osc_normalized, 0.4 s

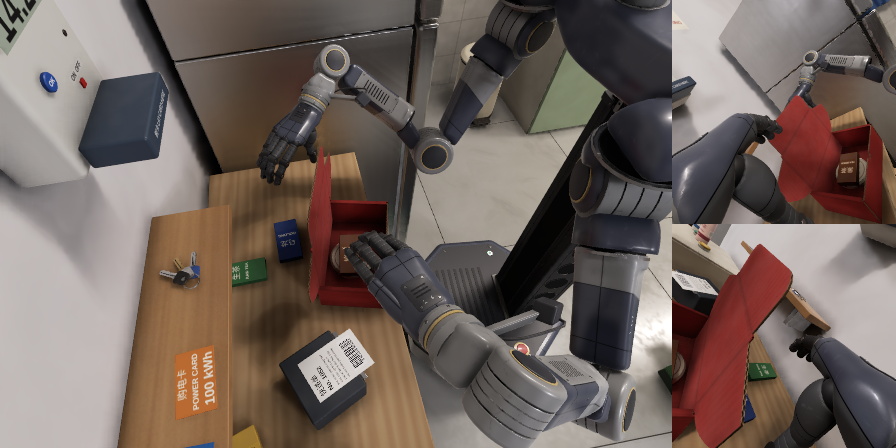R 561 -45 162, 25 32 -91, 51 76 41, 96, tips 15 -25 116, 21 118 116, 4 119 118, -12 120 114, -28 116 93. L 401 283 268, 23 -45 -86, -39 77 -50, 96, tips 16 16 121, 21 -109 122, 4 -110 123, -13 -110 120, -28 -109 99. Base. Camera 460 536 768, 3 -58 -81, -100 5 -7

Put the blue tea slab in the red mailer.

[0.178, 0.183, -0.183, -0.134, 0.104, 0.408, -1.00, -0.001, -0.019, -0.008, 0.000, 0.018, -0.012, 0.000, 0.011, -0.005, 0.000, 0.000, 0.000, 0.000, 0.000, 0.000, 0.001, 0.002, -0.001, 0.000, 0.000, 0.000, -1.00, 0.000, 0.000, 0.000, 0.000, 0.000, 0.000, 0.000, 0.000, 0.000, 0.000, 0.000, 0.000, 0.002, 0.009, 0.011, 0.000, 0.000, 0.000]
